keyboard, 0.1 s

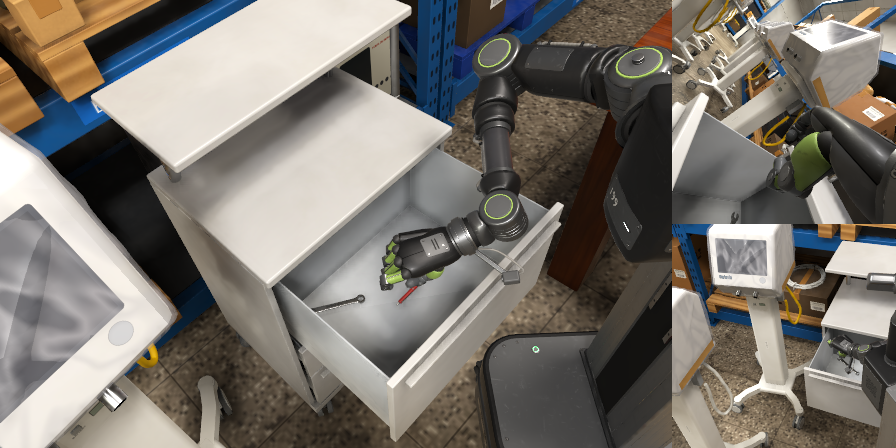R 23 784 483, -50 87 2, -82 -46 -33, 19, tips 19 27 97, 20 73 98, 6 50 71, -12 46 64, -26 44 58. Camera 1638, -8 78 62, 99 10 0

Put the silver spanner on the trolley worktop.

> a10 r1 w11 k1 e3 l3 thumb 0 -1 1 index 0 3 1
